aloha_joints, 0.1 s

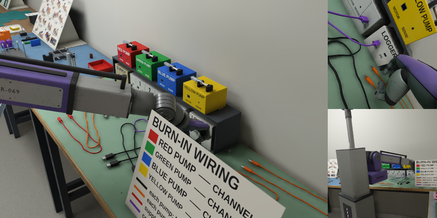R joints 5 75 131 22 -38 -62, 758 -23 855, 19 -24 -95, 79 61 1, 6, tips 18 30 104, 18 66 105, 6 36 86, -9 31 78, -18 32 70. Torso joints 704. Base. Camera 483 -861 1530, 16 84 -51, 98 -20 -1
[0.092, 1.317, 0.131, 0.384, -0.671, -1.077, 0.07, 0.018, 0.030, 0.104, 0.018, 0.066, 0.105, 0.006, 0.036, 0.086, -0.009, 0.031, 0.078, -0.018, 0.032, 0.070, 0.704, 0.000, 0.000, 0.000]

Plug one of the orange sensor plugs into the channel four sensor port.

[0.092, 1.286, 0.141, 0.366, -0.641, -1.049, 0.07, 0.018, 0.029, 0.104, 0.017, 0.066, 0.105, 0.006, 0.036, 0.086, -0.009, 0.031, 0.077, -0.018, 0.032, 0.070, 0.704, 0.000, 0.000, 0.000]
